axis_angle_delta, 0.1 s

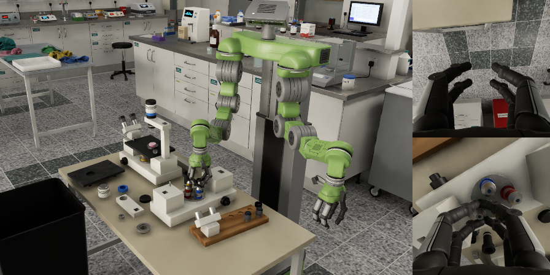R 436 30 107, 0 0 -100, 91 -43 0, 1, tips 18 -10 146, 18 7 146, -18 11 147, -18 -1 141. L 312 603 178, 0 0 -100, -99 10 0, 35, tips 18 25 147, 18 -25 147, -18 -25 147, -18 25 147. Base. Camera 1370 1241 976, -57 -72 -39, -79 62 2

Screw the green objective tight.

right position: -0.1 0.6 0.1; rotation: 0.93 0.25 0.27 0.4; gripper: 2.1; thumb: 0.0 -0.8 0.0; index: 0.0 1.1 0.1; middle: 0.0 1.1 0.0; ring: 0.0 -2.2 0.5
left position: 0.0 0.1 -0.1; rotation: -0.99 0.14 -0.02 0.1; thumb: 0.0 0.0 0.0; index: 0.0 0.0 0.0; middle: 0.0 0.0 0.0; ring: 0.0 0.0 0.0
base: 0.0 0.0 0.0
